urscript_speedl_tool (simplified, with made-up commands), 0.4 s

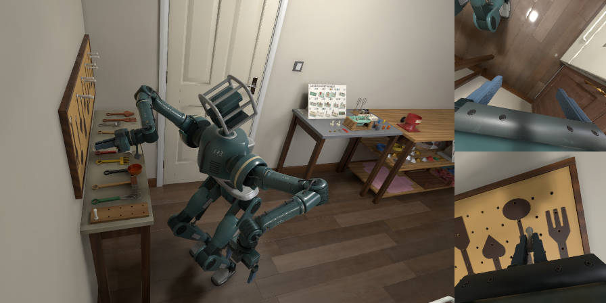R -425 664 941, -93 26 -26, 27 -1 -96, 11. L 186 903 616, 0 100 0, 65 0 -76, 110. Base. Camera 961, 8 54 84, 99 -15 0

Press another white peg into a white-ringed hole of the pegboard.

right: speedl(in_tool([-0.186, -0.058, -0.092, -0.09, -0.87, -0.01]), a=5)
right: rq_move(255)
left: speedl(in_tool([0.000, 0.000, 0.000, 0.00, 0.00, 0.00]), a=5)
left: rq_move(0)
set_base([0.000, 0.000, 0.000])
